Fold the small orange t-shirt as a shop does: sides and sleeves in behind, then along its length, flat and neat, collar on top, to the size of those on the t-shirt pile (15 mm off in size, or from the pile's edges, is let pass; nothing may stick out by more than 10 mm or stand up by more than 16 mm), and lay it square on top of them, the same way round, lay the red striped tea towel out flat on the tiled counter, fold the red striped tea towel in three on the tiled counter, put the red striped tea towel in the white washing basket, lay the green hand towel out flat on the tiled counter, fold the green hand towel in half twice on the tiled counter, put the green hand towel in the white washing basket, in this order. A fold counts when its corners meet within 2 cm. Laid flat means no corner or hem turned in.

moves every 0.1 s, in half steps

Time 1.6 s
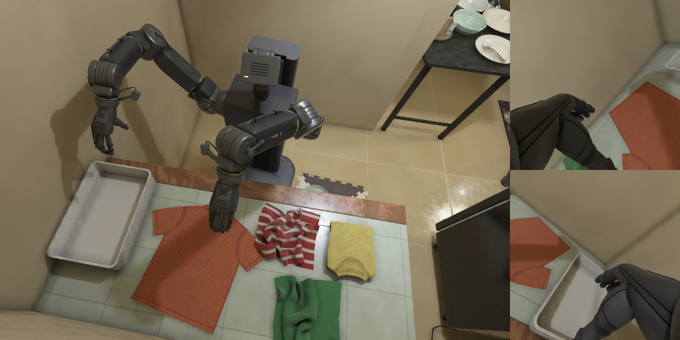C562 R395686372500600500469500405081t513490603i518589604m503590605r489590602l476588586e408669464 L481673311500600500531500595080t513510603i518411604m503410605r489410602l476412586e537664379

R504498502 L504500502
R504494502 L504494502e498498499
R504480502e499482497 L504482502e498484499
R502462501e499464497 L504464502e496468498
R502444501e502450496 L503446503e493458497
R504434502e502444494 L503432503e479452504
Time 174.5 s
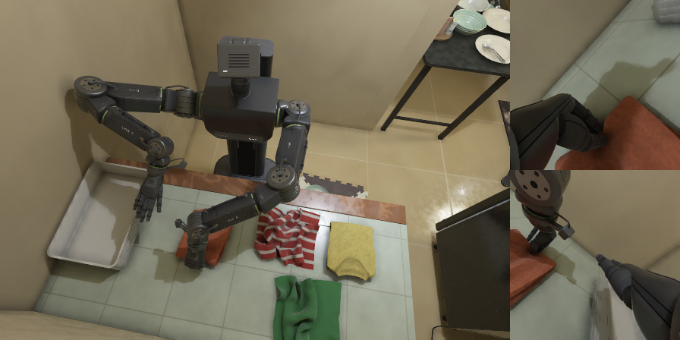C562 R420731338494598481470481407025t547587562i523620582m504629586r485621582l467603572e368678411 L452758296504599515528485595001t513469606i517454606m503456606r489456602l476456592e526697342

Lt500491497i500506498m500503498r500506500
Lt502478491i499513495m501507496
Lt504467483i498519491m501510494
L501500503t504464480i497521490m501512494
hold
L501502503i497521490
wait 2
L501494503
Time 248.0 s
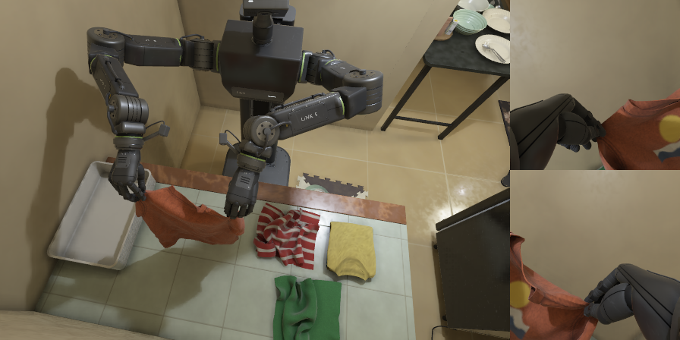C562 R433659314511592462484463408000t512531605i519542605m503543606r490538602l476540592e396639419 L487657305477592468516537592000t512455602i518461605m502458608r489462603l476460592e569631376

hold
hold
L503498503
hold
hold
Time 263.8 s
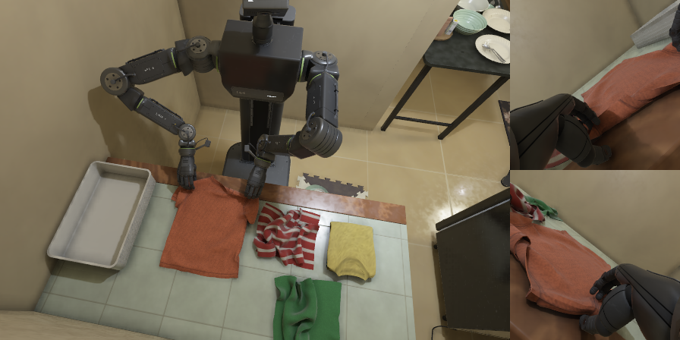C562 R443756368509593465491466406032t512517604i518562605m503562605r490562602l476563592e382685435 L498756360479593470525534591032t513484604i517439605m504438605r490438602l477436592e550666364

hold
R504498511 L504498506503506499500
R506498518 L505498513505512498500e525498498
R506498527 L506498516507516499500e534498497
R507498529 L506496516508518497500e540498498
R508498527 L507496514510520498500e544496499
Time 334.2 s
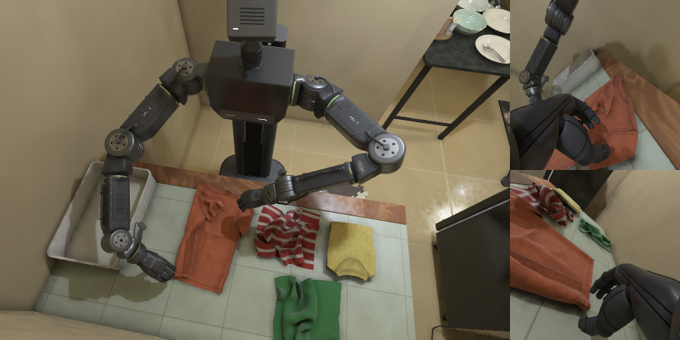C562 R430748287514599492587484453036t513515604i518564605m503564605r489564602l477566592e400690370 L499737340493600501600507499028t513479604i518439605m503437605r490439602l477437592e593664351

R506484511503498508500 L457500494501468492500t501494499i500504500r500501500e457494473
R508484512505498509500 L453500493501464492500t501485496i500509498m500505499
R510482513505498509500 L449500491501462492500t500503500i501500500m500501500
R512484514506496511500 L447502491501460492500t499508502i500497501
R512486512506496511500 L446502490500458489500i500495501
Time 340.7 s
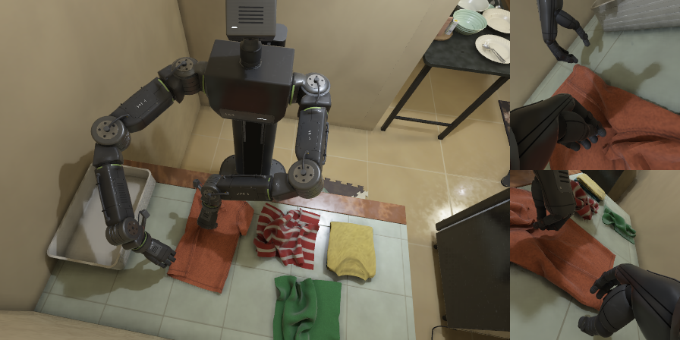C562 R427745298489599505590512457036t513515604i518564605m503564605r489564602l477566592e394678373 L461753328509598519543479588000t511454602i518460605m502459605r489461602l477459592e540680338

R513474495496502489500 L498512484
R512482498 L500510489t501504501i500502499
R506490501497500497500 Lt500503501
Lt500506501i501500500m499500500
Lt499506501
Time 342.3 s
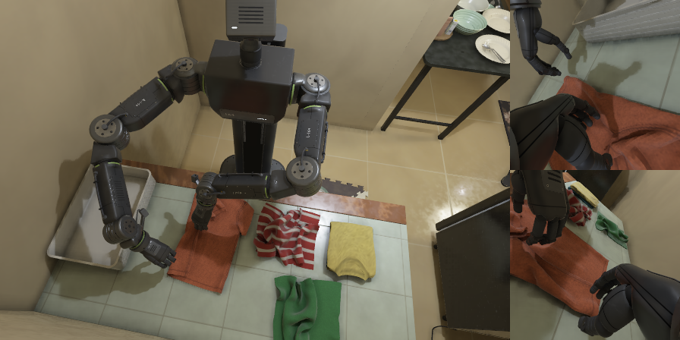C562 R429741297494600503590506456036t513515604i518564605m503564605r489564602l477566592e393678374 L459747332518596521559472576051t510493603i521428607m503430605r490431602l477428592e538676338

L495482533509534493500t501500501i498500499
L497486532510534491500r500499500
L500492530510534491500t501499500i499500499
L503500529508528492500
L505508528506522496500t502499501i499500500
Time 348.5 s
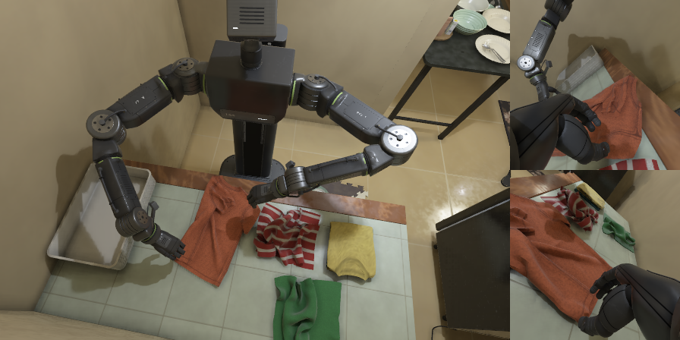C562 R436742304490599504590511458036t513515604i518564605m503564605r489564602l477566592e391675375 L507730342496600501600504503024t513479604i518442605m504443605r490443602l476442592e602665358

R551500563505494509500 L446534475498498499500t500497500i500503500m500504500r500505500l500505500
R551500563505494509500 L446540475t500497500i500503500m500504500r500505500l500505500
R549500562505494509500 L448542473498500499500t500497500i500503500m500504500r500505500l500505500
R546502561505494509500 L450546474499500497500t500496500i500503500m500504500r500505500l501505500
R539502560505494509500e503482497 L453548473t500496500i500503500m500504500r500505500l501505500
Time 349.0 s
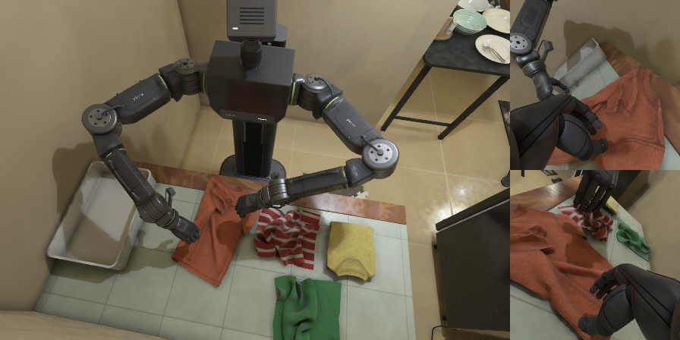C562 R446742317483598506591518462036t513515604i518564605m503564605r489564602l477566592e389671377 L496738335497600501600503503013t513474604i518447605m504449605r490451602l477450592e589667348

R534504558505494509500e507478494 L456550475t500496500i500503500m500504500r500505500l500505500
R529506554505494509500e507482494 L462552477t500496500i500503500m500504500r500505500l500505500
R524512550 L467554480t500496500i500504500m500504500r500504500
R518520545502496505500 L473554482t500496500m500504500r500503500
R514530539 L477550483t500496500i500504500m500505500
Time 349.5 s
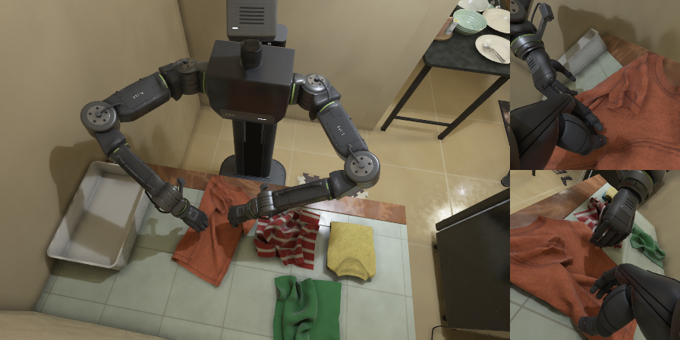C562 R451745328477597508591524466036t513515604i518564605m503564605r489564602l477566592e390667377 L488750330498600501600502503002t513468604i518452605m504455605r489457602l477456592e579674343

R510536533 L482544486t500496500i500504500
R508528523 L489530491t499496500i500504500
R503516512 Li500504500
Lt500496499i500501500m500501500
Lt501487494i499507497m500504498
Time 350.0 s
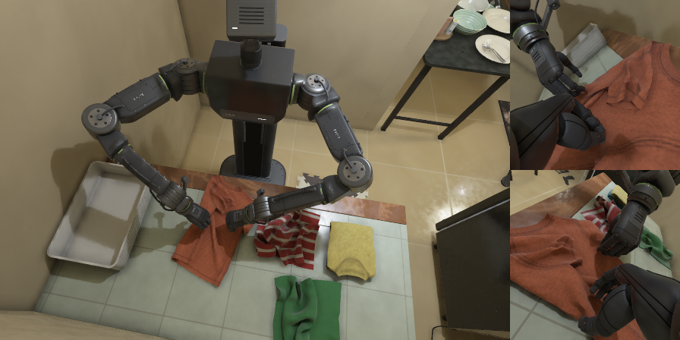C562 R452749331477597508591524466036t513515604i518564605m503564605r489564602l477566592e390669377 L486755328498600500600502503000t513463604i517456605m503458605r489458602l477456592e575678342

Lt502484494i499508497m500505498
Lt501495498i500503499m500502499
Lt501498499i500502499
Lm500501500
hold
R499500502
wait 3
L500500504
R501502503 L500504504e494494498
R502506501 L500508504e494498498
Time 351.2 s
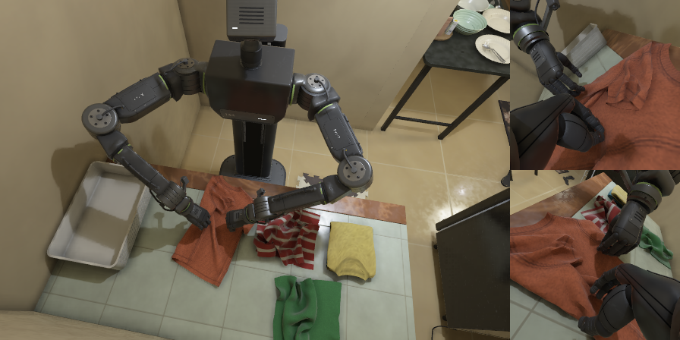C562 R452749331477597508591524466036t513515604i518564605m503564605r489564602l477566592e390669377 L486755329498600500600502503000t513463604i517455605m503459605r489458602l477456592e575678341

R502508501 L501510503498500499500
R502510501 L501512503
R501510503 L501512503
R503510503 L501514503m500502499r500502500l500501500
R503510503 L501512503t501486495i500508497m501504498r500504500l500504500
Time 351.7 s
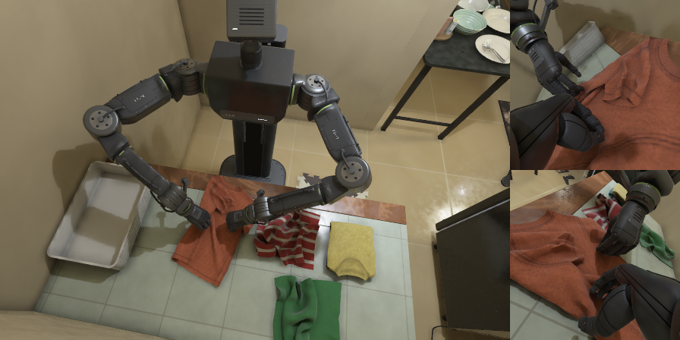C562 R452752331477597508591524466036t513515604i518564605m503564605r489564602l477566592e390671377 L486758329498600500600502503000t513464604i517455605m503459605r489458602l477456592e574678341

R502508501 L501512503t503477489i499513494m501507496
R501506503 Lt504473486i499515493m501508496
R501498503 L501498503t504476486
hold
hold
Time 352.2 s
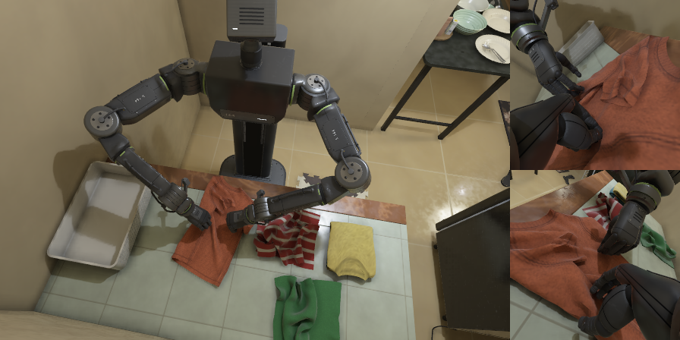C562 R452753331477597508591524466036t513515604i518564605m503564605r489564602l477566592e390672377 L486758329498600499600502503000t512460603i514454605m503460605r489462602l477460592e574679341

hold
hold
hold
R499500502
R495500502 L499500502
R488500503 L497500503
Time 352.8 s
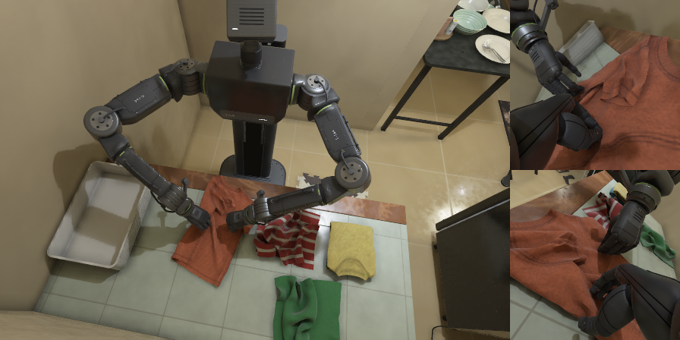C562 R452753331477597508591524466036t513515604i518564605m503564605r489564602l477566592e390672377 L486758329498600500600502503000t512459603i514454605m503460605r489462602l477460592e574679341

R482500506
R478500506 L494500504
R474500504 L494500504
R472500505 L494500504
R470500504 L494500504499500502500
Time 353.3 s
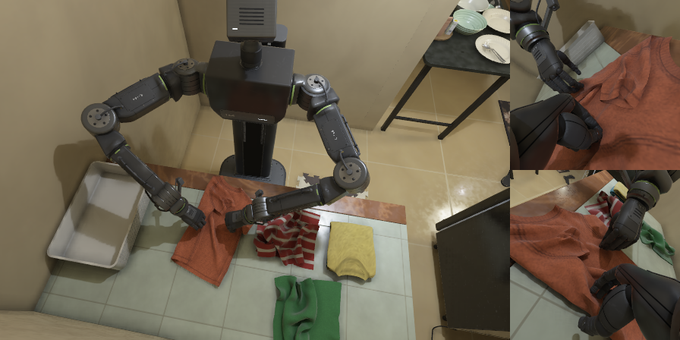C562 R446753331477597508591524466036t513515604i518564605m503564605r489564602l477566592e387672380 L485758329498600499600502503000t512459603i514454606m503460605r489462602l477460592e573679341

R469500506 L494500504
R469500506 L494500504
R469500506 L494500504
R469500506 L494500504
R469500506 L494500504
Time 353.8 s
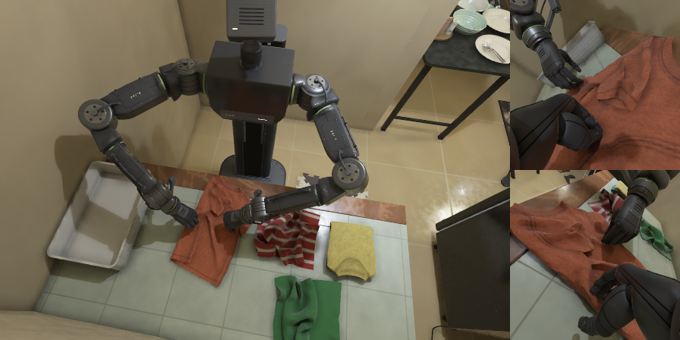C562 R440753332477597508591524466036t513515604i518564605m503564605r489564602l477566592e384673384 L483758329497600499600503503000t512459603i514454606m503460605r489462602l477460592e572679341

R470500504 L494500504
R472500505 L494500504
R473500506
R474500504 L497500503
R476500505 L497500503
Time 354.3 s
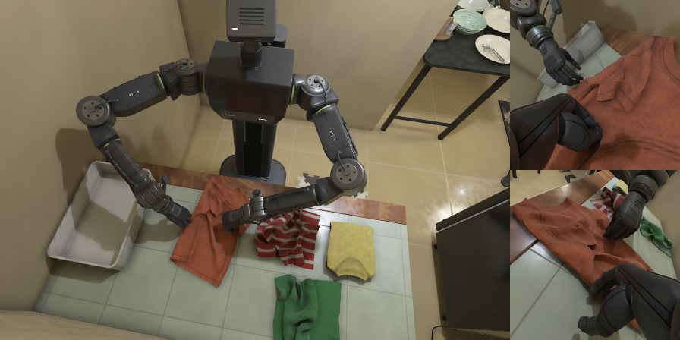C562 R434754333477597508591524466036t513515604i518564605m503564605r489564602l477566592e381674388 L482758329497600499600503503000t512459603i514454606m503460605r489462602l477460592e571680340

R481500505501500498500e493498506 L497500503
R488498503
hold
hold
L501500503
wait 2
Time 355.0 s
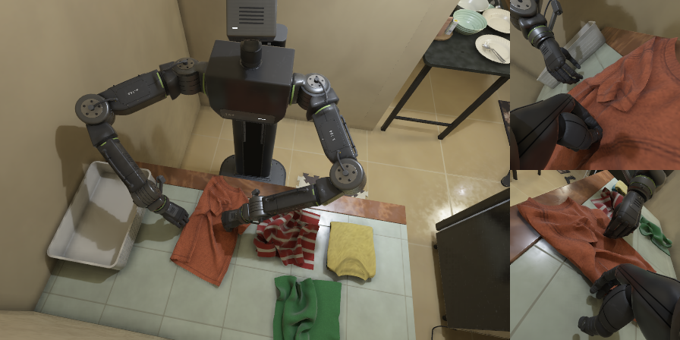C562 R431754333478597509591524466036t513515604i518564605m503564605r489564602l477566592e380673390 L482758329497600499600503503000t512459603i514454606m503460605r489462602l477460592e570679340

R494488504499500502500
R489476506
R488464503499502497500
R491458496497506492500
R492456483495508487500
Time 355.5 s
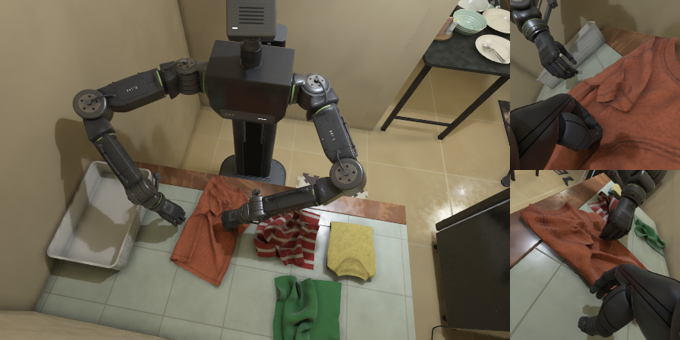C562 R429748333480598508591521465036t513515604i518564605m503564605r489564602l477566592e378672393 L482758329497600499600503503000t512459603i514454606m503460605r489462602l477460592e570679340

R494458473493508486500
R497462466493508486500
R500468465495508487500
R500478474
hold
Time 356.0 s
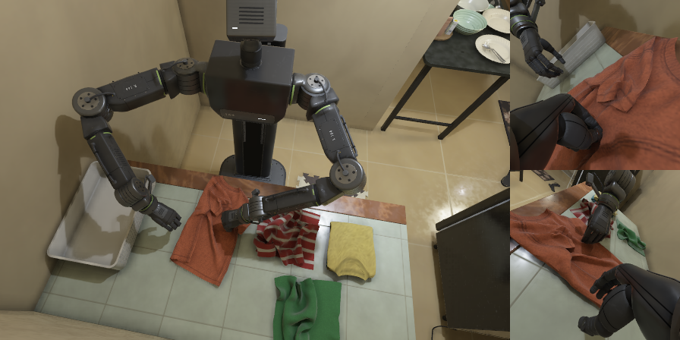C562 R429741327489599505591512459036t513515604i518564605m503564605r489564602l477566592e378672394 L482758329497600499600503503000t512459603i514454606m503460605r489462602l477460592e570679340

R502496496
R502498501498500499500
hold
hold
R509500480499502497500t500505500i500495500m500495500r500495500l500495500
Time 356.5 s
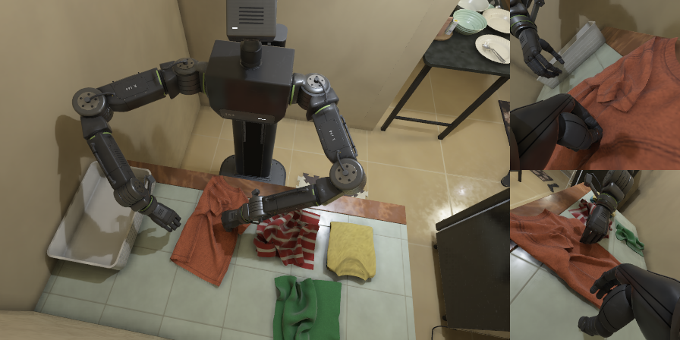C562 R429741326490599504591511459036t513515604i518564605m503564605r489564602l477565592e378672394 L482758329497600499600503503000t512459603i514454606m503460605r489462602l477460592e570679340

R515502459498506495500
R523508440495510491500t500501500i500499500m500501500e527508453 Le498502499
R527512431493512491500t500508498i500496499m500499499
R527518431491514490500t500501500i500499500m500498500
R527524433492514488500t501507499i500496499m500497500
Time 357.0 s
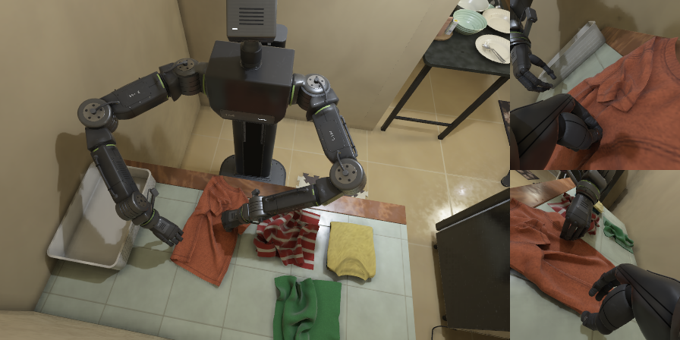C562 R433743314496600502588505453024t513522604i518558605m503560605r489559602l477561592e383674385 L482758329497600499600503503000t512459603i514454606m503460605r489462602l477460592e570679340

R525530441492514488500t501516496i499491498m500495499
R524534449493512491500t500498500i500501500m500500501
R520540459t499493502i500504501m500501501
R517544470
R512534483
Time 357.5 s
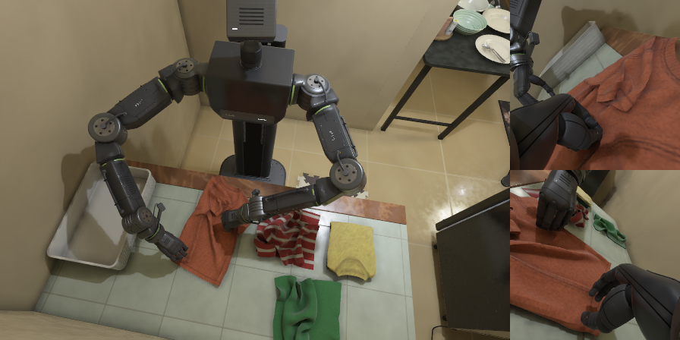C562 R438751303502600499585498447024t512522604i518558605m503558605r489559602l477561592e389681378 L482758329497600499600503503000t512459603i514454606m503460605r489462602l477460592e570679340

Rt500498500
R503504499
hold
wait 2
R501502503
R501506503
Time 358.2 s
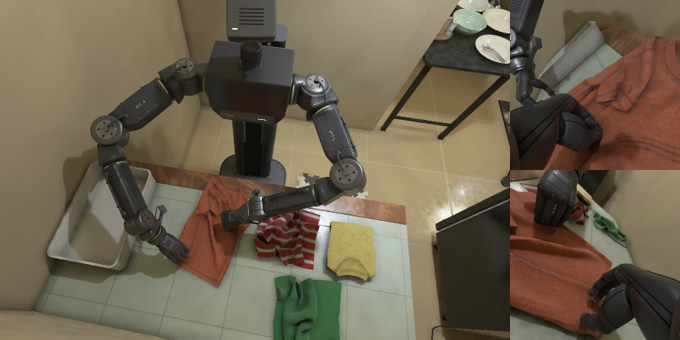C562 R438754302502600498585497447026t512520604i518558605m503559605r489559602l477561592e390683377 L482758329497600499600503503000t512459603i514454606m503460605r489462602l477460592e570679340

R501510503
R502512501
R502512501
R501512503
R501512503
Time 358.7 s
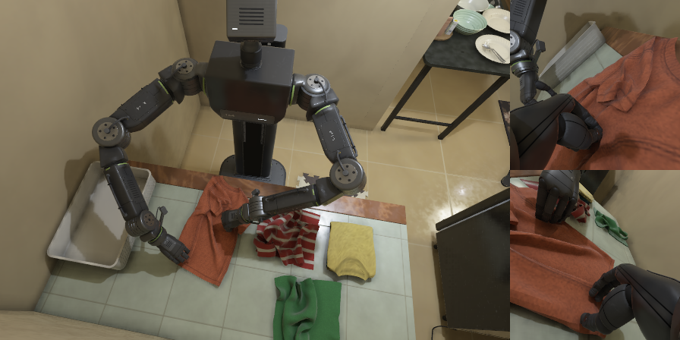C562 R438756302502600498585497447026t512520604i518558605m503559605r489559602l477561592e391684377 L482758329497600499600503503000t512459603i514454606m503460605r489462602l477460592e570679340

R501512503e508504492
R502512501
R500510500
R499508502
R501498503
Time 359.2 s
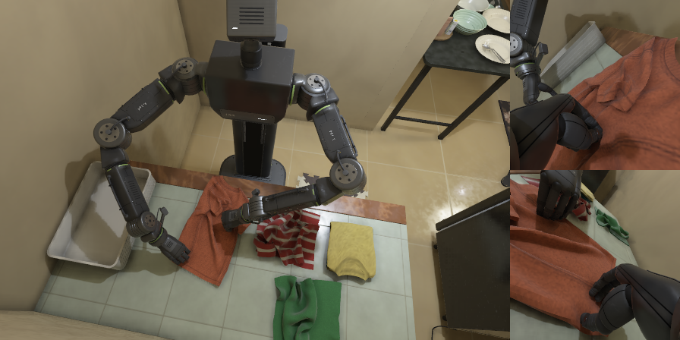C562 R438758302502600498585497447026t513520604i518558605m503558605r489559602l477561592e391685376 L482758330497600499600503503000t512459603i514454606m503460605r489462602l477460592e570679340

hold
hold
hold
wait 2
R502500496501498498500 L501498503500498500500
R501500492 L501498503500496500500
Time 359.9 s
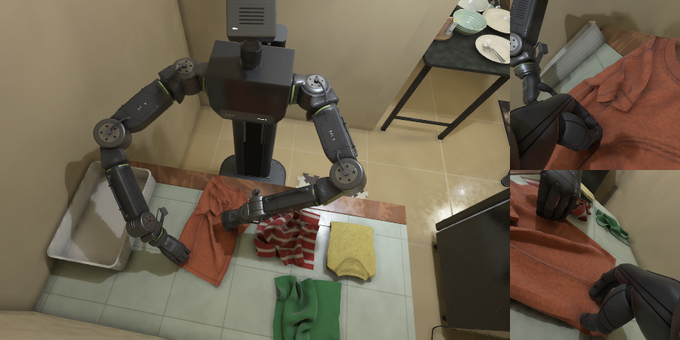C562 R438758302502600499585497447026t512520604i518558605m503558605r489559602l477561592e391685376 L482758329497600499600503504000t512459603i514454606m503460605r489462602l477460592e570679340

R503500488500496500500t501501500 L501500503500494500500
R504498486500494500500 L501500503500494500500
R505498483500492500500m501501500 L501500503500492500500
R504498480500492500500 L501500503500492500500
R502500479500492500500t499500500m500501500 L501500503500490500500
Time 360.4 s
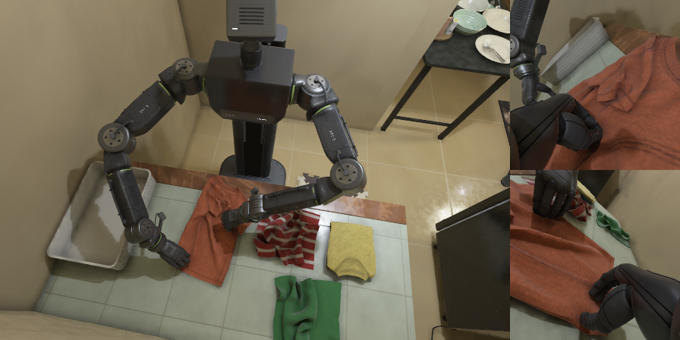C562 R439758298503600499587497451026t513520604i518558605m504559605r489559602l477561592e395687374 L482758329497600499600503509000t512459603i514454606m503460605r489462602l477460592e571680340

R505500478500492500500 L501498503500490500500
R504500480500492500500 L501498503500490500500
R505498478497492501500 L499500502500492500500
R504498480498494499500 L499500502500492500500
R503498482500494500500 L501500503499492502500
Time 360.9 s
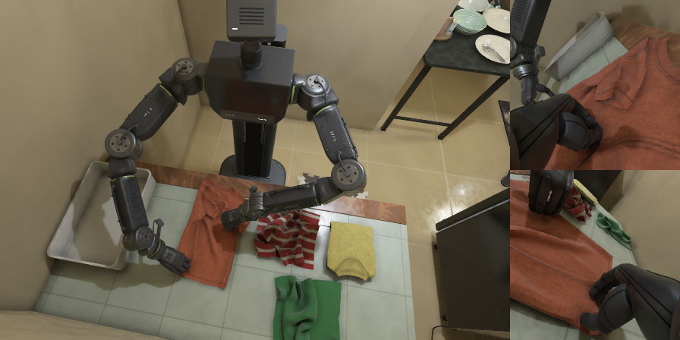C562 R439758293503600499590497456026t513520604i518558605m504559605r489559602l477561592e400689370 L482758329497600499599503516000t512459603i514454606m503460605r489462602l477460592e572681341

R504498486500494500500
R503500488 L501500503500494500500
Rt500499500
R502498496
Rm500499500
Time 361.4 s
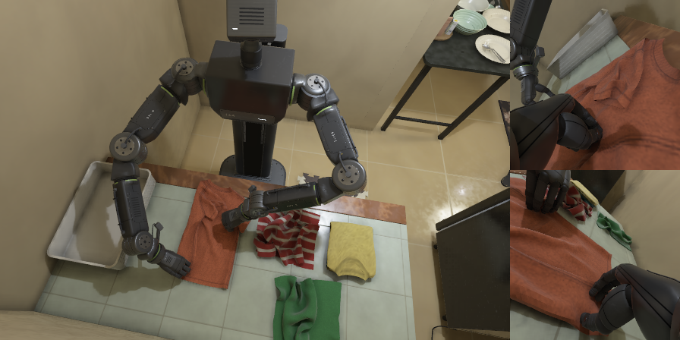C562 R440758291503600499591497458026t513520604i518558605m504559605r489559602l477561592e404691367 L482758329497600499598503519000t512459603i514454606m503460605r489462602l477460592e572683341

hold
Rt499500500
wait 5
R501494503 L499496502
R501488503 L499492502
R499482502t500501500 L501490503
R499482502 L501488503
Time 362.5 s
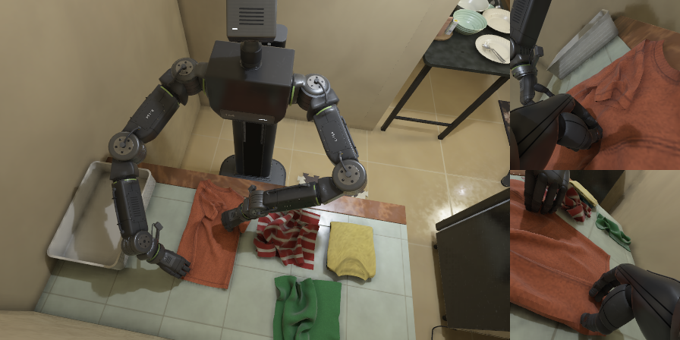C562 R440756291503600499591497458026t512520604i518558605m504558605r489559602l477561592e403690368 L481757329497600499598503519000t512459603i514454606m503460605r489462602l477460592e572682341

R501486503t501500500
hold
hold
Lm501506496r500496500l500498500
Ll500496500
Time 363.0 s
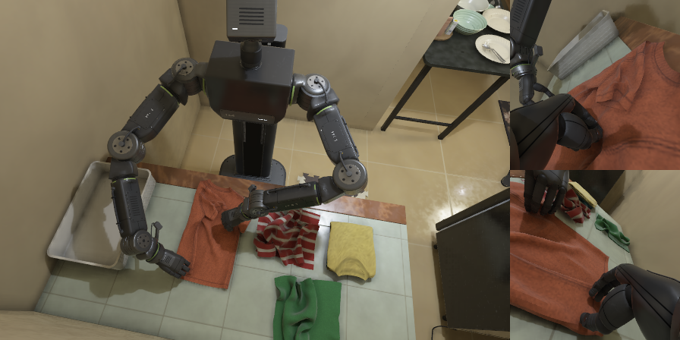C562 R440755291503600499591497458026t513520604i518558605m504558605r489559602l477561592e403689368 L481757329497600499598503519000t512459603i514454606m505460605r489460602l477459592e573681341

hold
R501492503t500497500i500503500m500504500r500503500l500503500 L500496504t503482489i502515493m499505497r500497500l499496500
R503484503 L502492505t501499497i502503498m498494500r500492500l499492501
R506476502 L503486503500502500500t500519501i503488500m499483501r500482501l499485501
R510472502 L505484504500506500500t500526502i503484501m499479502r500486500l500484500
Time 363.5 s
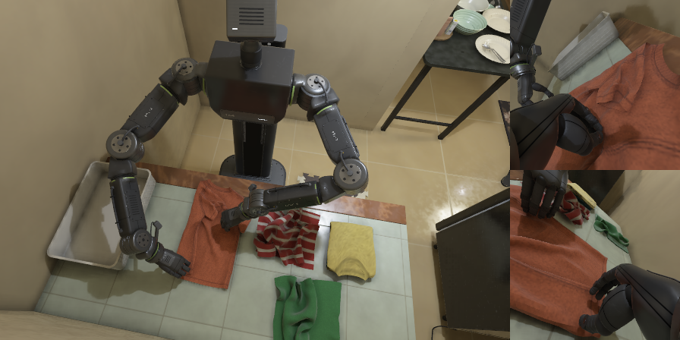C562 R440753291503600499591497458032t513517604i518561605m504562605r489562602l477564592e402688368 L482755330497600499598503518007t513468603i517448605m503449605r489446603l476445593e573681341

R513472499 L505482504500508500500i502485501m500484501r500491499
R519474497500498500500 L507482505500508500500r500494499l501493499
R526478496e514486487 L507482503500508500500t500504500r500495500e498476499
R531480494e520486485 L507484503500508500500e498476499
R534484491 L507484503500508500500
